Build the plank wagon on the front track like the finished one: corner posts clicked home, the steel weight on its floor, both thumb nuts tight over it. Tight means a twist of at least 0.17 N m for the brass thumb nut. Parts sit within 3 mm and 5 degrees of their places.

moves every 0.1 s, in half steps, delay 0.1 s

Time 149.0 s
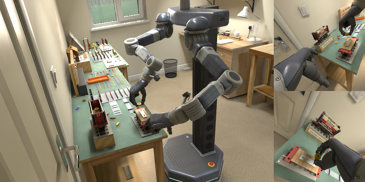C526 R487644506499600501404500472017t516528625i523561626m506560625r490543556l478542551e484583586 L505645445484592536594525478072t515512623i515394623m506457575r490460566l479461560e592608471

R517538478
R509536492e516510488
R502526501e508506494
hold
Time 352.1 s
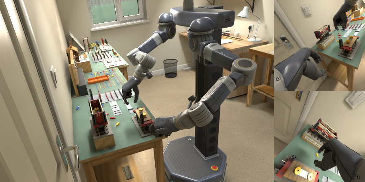C526 R473638504497600500404497474015t515526624i515568625m506544574r490540566l478539559e485601588 L509645437484592537594526477029t516476624i523431625m506431625r490460566l478461559e600590456

R433506584
R433506584501500498500
R433506584
R431506584e489508580
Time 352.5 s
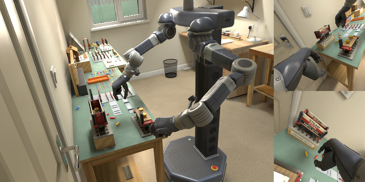C526 R458639522498600500404498473015t515526624i515568625m506544574r490540566l478539559e479604607 L509645437484592537594526477029t516476624i523431625m506431625r490460566l478461559e600590456

R432506582500498500500e493504579
R432504582e499504575
R433506584e504504570
R433506584501500498500e507504567
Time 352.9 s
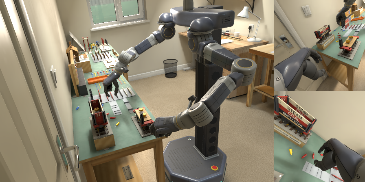C526 R443641540498600500404498473015t515526624i515568625m506544574r490540566l478539559e478606625 L509645437484592537594526477029t516476624i523431625m506431625r490460566l478461559e600590456

R431506584e509502561
R431506584e511502555
R433506584e510500549
R433506584e510496545
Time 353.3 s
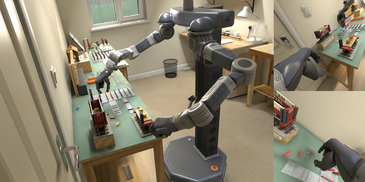C526 R428643558499600500404499472015t515526624i515568625m506544574r490540566l478539559e480607639 L509645437484592537594526477029t516476624i523431625m506431625r490460566l478461559e600590456

R431506584500500500500e509494540
R431506584e507492533
R431504584
R434506581500498500500
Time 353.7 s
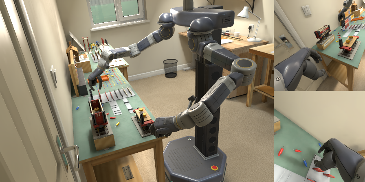C526 R412644576500600500404500472015t515526624i515568625m506544574r490540566l478539559e482606649 L509645437484592537594526477029t516476624i523431625m506431625r490460566l478461559e600590456

R440510574
R453520561
R469536541
R482544524e503508497
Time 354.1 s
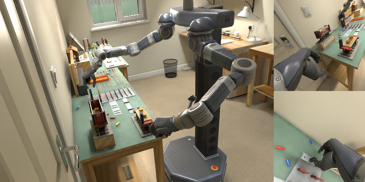C526 R399647592500600500404501471015t515526624i515568625m506544574r490540566l478539559e483605652 L509645437484592537594526477029t516476624i523431625m506431625r490460566l478461559e600590456

R495540509
R501526502
hold
hold
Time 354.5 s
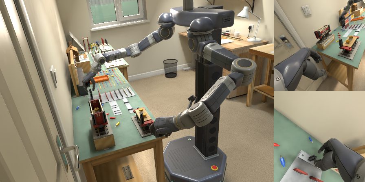C526 R397656595500600500404500471015t515526624i515568625m506544574r490540566l478539559e484607651 L509645437484592537594526477029t516476624i523431625m506431625r490460566l478461559e600590456

hold
R501516502
R501530502
R502532501
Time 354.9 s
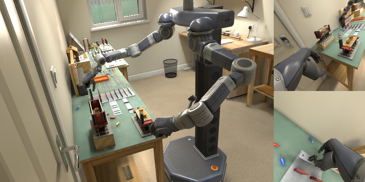C526 R397657595500600500404500471015t515526624i515568625m506544574r490540566l478539559e484608651 L509645437484592537594526477029t516476624i523431625m506431625r490460566l478461559e600590456

R502526501
R503516503
hold
R501498502
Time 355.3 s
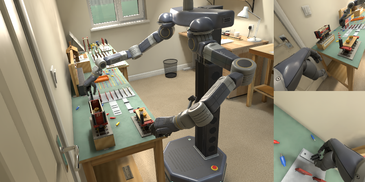C526 R397663595500600500404500471015t515526624i515568625m506544574r490540566l478539559e485610650 L509645437484592537594526477029t516476624i523431625m506431625r490460566l478461559e600590456

hold
Rt500503500i500497500
Rt500504500i500496500
Ri500496500
Rt500504500i500496500
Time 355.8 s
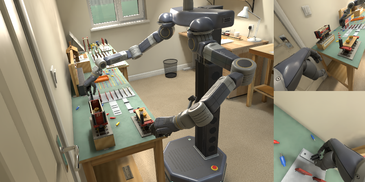C526 R397663595500600500404500471011t515529624i515566625m506544574r490540566l478539559e485610650 L509645437484592537594526477029t516476624i523431625m506431625r490460566l478461559e600590456

Ri501496500
Rt500503500i501496500
Rt500503500i501496500
Rt500503500i500496500
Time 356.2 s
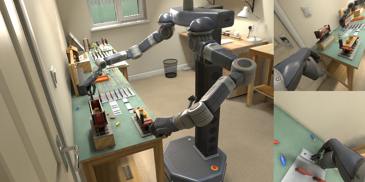C526 R397663595500600500404500471005t515532624i516561625m506544574r490540566l478539559e485610650 L509645437484592537594526477029t516476624i523431625m506431625r490460566l478461559e600590456

Rt500500499i500499500
Rt500505498i500494498m500500499r500500499
Rt501511497i502489496m500500497r500500497l501500497
Rt501514496i502487495
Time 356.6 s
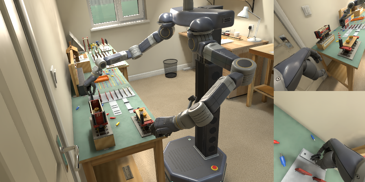C526 R397663595500600500404500471004t515532624i516559625m506544574r490540566l478539559e485610650 L509645437484592537594526477029t516476624i523431625m506431625r490460566l478461559e600590456

R502496501m500500497r500500497
R502484501m500500497r500500497l501501498
R502466501m500500497r500500497l501501498
R507446498t502513496m500500497r500500497l500501498e491478510
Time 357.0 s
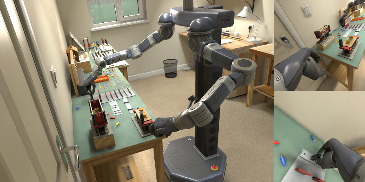C526 R397661595500600500404500471003t515533624i516559625m506544570r490540562l479540556e485610650 L509645437484592537594526477029t516476624i523431625m506431625r490460566l478461559e600590456

R516436490e489474509
R531442474m500500497r500501497l500500498e493484504
R546456457e494494498
R561474441m500500497l500501498e497502491
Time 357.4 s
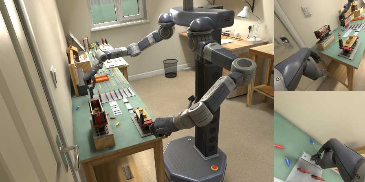C526 R402648590500600500404500471003t515533624i516559625m506544567r491540559l479540553e484606652 L509645437484592537594526477029t516476624i523431625m506431625r490460566l478461559e600590456

R571486431e497508482
R574492428m500500497r499501499l500501499e496510478
R574494428e494508471
R573492430e491506466
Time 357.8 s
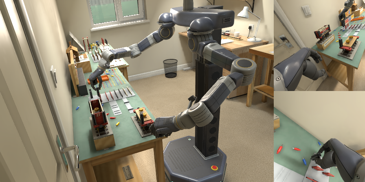C526 R417645575500600500404500472003t515533624i516559625m507544564r490541557l478541552e483607650 L509645437484592537594526477029t516476624i523431625m506431625r490460566l478461559e600590456

R573492430m500501499r500501499l500501499e489504461
R576492429e488504455
R576492429e488502448
R573492430e488500444
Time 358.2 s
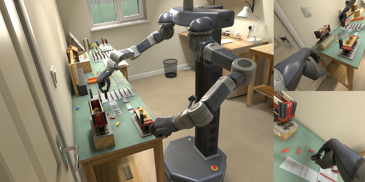C526 R433644559500600500404500472003t515533624i516559625m507545562r490542556l478542551e481609642 L509645437484592537594526477029t516476624i523431625m506431625r490460566l478461559e600590456

R573492430e489498438
R573490430501502498500e491496433
R573490430e494496429
R573492430e497494426
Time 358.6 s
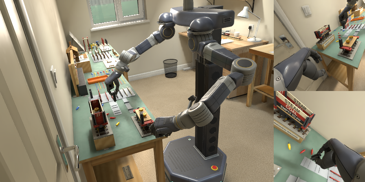C526 R449642542500600501404501472003t515533624i516559625m507545562r490542556l478542551e479609629 L509645437484592537594526477029t516476624i523431625m506431625r490460566l478461559e600590456

R573492430e500492425
R573492430e505490420
R573490430e510488417
R573490430e516488417
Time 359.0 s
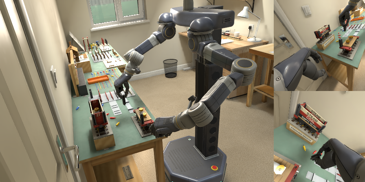C526 R464640526500600501404501473003t515533624i516559625m507545562r490542556l478542551e479607612 L509645437484592537594526477029t516476624i523431625m506431625r490460566l478461559e600590456

R573492430e523488417
R574492428e527484416
R573492430e533482416
R573490430498500501500e541480418
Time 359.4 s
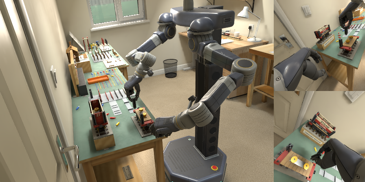C526 R480639510501600501404501473003t515533624i516559625m507545562r490542556l478542551e484604594 L509645437484592537594526477029t516476624i523431625m506431625r490460566l478461559e600590456

R573490432e546478422
R567494437e548480429
R558502446e545484440
R541518462
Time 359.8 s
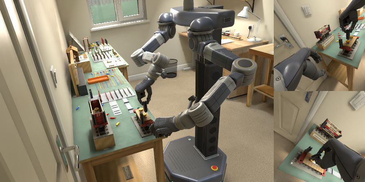C526 R495638495500600501404500473003t515533624i516559625m507545562r490542556l478542551e493600577 L509645437484592537594526477029t516476624i523431625m506431625r490460566l478461559e600590456

R526534476
R513538491
R504532499
R501516502
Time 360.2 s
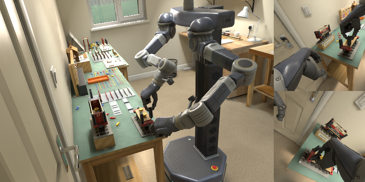C526 R500645490500600500404500473003t515533624i516559625m507545562r490542556l478542551e499600571 L509645437484592537594526477029t516476624i523431625m506431625r490460566l478461559e600590456

hold
R501498502
hold
R501500504500502500500
R501502504500504500500
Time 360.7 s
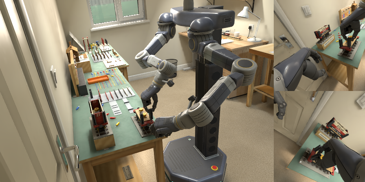C526 R500646490500600500404500473003t515533624i516559625m507545562r490542556l478542551e500602572 L509645437484592537594526477029t516476624i523431625m506431625r490460566l478461559e600590456

R501504502501504498500
R501506502502504499500
R501510502
R501512502
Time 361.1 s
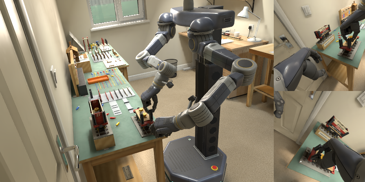C526 R500648490501600501403501476003t515533624i516559625m507545562r490542556l478542551e501602571 L509645437484592537594526477029t516476624i523431625m506431625r490460566l478461559e600590456

R501514504
hold
hold
hold
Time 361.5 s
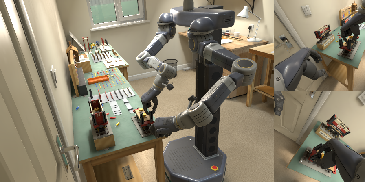C526 R500650490501600501403501476003t515533624i516559625m507545562r490542556l478542551e501603571 L509645437484592537594526477029t516476624i523431625m506431625r490460566l478461559e600590456

Rt501510497i502491497r500501500
Rt500503499i500497499
Rt500499500i500501500r500499500
Rt500498500i499502500r500499500
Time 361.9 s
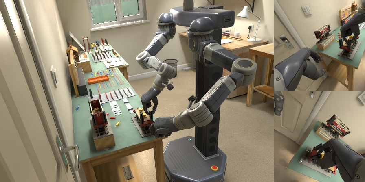C526 R500650490501600501403501476004t515533624i516559625m507545562r490543556l478542551e501603571 L509645437484592537594526477029t516476624i523431625m506431625r490460566l478461559e600590456

Rt500497500i500503500
Rt500496500i500504500
Rt500495500i500506500m500499505r500500503l500498503
Rm500499504r500499503l500499503
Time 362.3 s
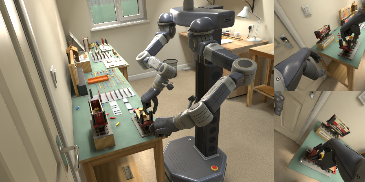C526 R500650490501600501403501476010t515529624i516563625m507545562r490542556l478542551e501603571 L509645437484592537594526477029t516476624i523431625m506431625r490460566l478461559e600590456

Rt500497500i499504500m500499508r500499507l500499504
Rm500499506l500499502
Rm500500506l501497504
R501498502m500499503r500500502l501498503
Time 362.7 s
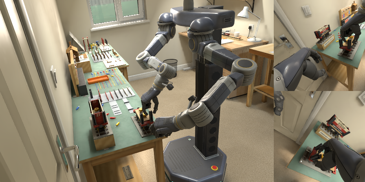C526 R500650490501600501403501476015t515526624i515568625m507543571r490541563l478540555e501603571 L509645437484592537594526477029t516476624i523431625m506431625r490460566l478461559e600590456

R501494502m500500502r500500502l501499504
R501478502m500500502r500500502l501500502
R501460504
R495446509l500501501
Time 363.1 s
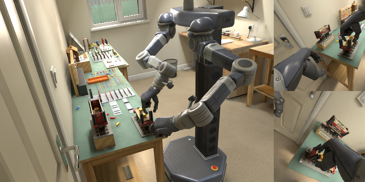C526 R500647490501600501403501476015t515525624i515569625m507543574r490541565l479538559e501602571 L509645437484592537594526477029t516476624i523431625m506431625r490460566l478461559e600590456

R489442516e483476501
R473458534e468486522
R455478551e456502543
R440496568e450516562
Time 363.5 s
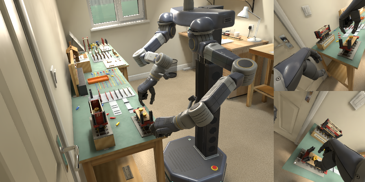C526 R496637495500600501403501476015t515525624i515569625m507543574r490541566l479539560e496598573 L509645437484592537594526477029t516476624i523431625m506431625r490460566l478461559e600590456

R431504577e450522577
R427506583e454522584
R427506583500498500500e462522585
R428506581e468518586
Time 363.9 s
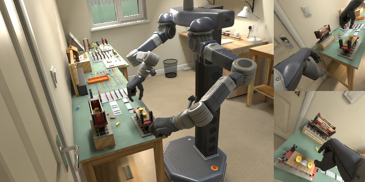C526 R480638512501600501403501475015t515525624i515569625m507543574r490541566l479539560e485603590 L509645437484592537594526477029t516476624i523431625m506431625r490460566l478461559e600590456

R428506581e474514586
R428506581e480514588
R428504581e487512586
R428506581500498500500e493510586
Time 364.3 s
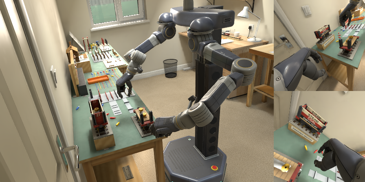C526 R464640529501600501403501475015t515525624i515569625m507543574r490541566l479539560e479607609 L509645437484592537594526477029t516476624i523431625m506431625r490460566l478461559e600590456

R428506581e498508585
R427506583e501506580
R427506583499500502500e507506575
R428506581e510504570
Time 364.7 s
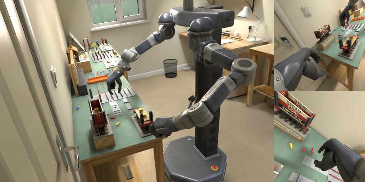C526 R447641547501600501404501474015t515525624i515569625m507543574r490541566l479539560e479609628 L509645437484592537594526477029t516476624i523431625m506431625r490460566l478461559e600590456

R430504581e512500564
R428504581e514498558
R428504581500498500500e514496552
R427506583e513496546
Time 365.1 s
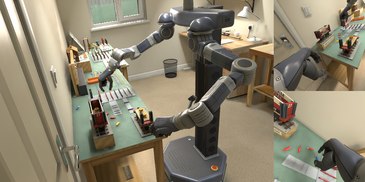C526 R431642564500600501404501473015t515525624i515569625m507543574r490541566l479539560e482609643 L509645437484592537594526477029t516476624i523431625m506431625r490460566l478461559e600590456

R427506583e513496539
R428506581e511492534
R428504581e506490529
R426504580499500502500e504488522
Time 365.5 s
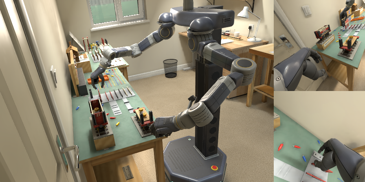C526 R415644582501600501404501473015t515525624i515569625m507543574r490541566l479539560e484608652 L509645437484592537594526477029t516476624i523431625m506431625r490460566l478461559e600590456

R428506581e501486517
R433508576
R440512568499498502500
R456528549
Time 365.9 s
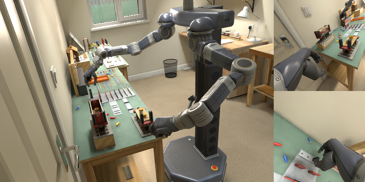C526 R400646598500600500404501472015t515525624i515569625m507543574r490541566l479539560e485605656 L509645437484592537594526477029t516476624i523431625m506431625r490460566l478461559e600590456

R474542532
R489544516
R498534506
R502518501
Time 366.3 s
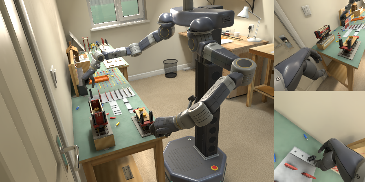C526 R394654604500600500404500471015t515525624i515569625m507543574r490541566l479539560e485607655 L509645437484592537594526477029t516476624i523431625m506431625r490460566l478461559e600590456

hold
hold
hold
R501514502498500499500
R501528502
